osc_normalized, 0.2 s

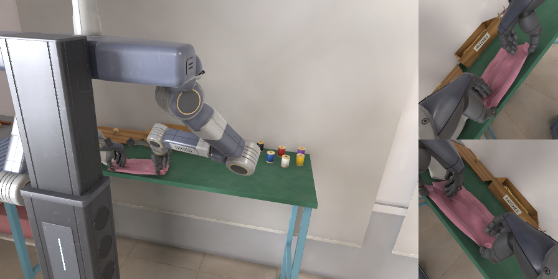R 369 -20 19, 6 2 -100, 94 35 6, 33, tips 15 23 124, 21 71 125, 4 71 125, -13 71 121, -28 73 109. L 345 148 18, 5 -2 -100, -94 33 -6, 32, tips 15 -23 125, 21 -71 126, 4 -71 126, -12 -71 121, -27 -73 109. Base. Camera -643 -456 631, 89 20 -40, 24 -97 4

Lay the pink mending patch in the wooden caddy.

[-0.002, -0.001, -0.028, 0.000, 0.000, 0.000, 0.32, 0.000, 0.000, 0.000, 0.000, 0.000, 0.000, 0.000, 0.000, 0.000, 0.000, 0.000, 0.000, 0.000, 0.000, 0.000, -0.004, 0.001, -0.030, 0.000, 0.000, 0.000, 0.33, 0.000, 0.000, 0.000, 0.000, 0.000, 0.000, 0.000, 0.000, 0.000, 0.000, 0.000, 0.000, 0.000, 0.000, 0.000, 0.000, 0.000, 0.000]
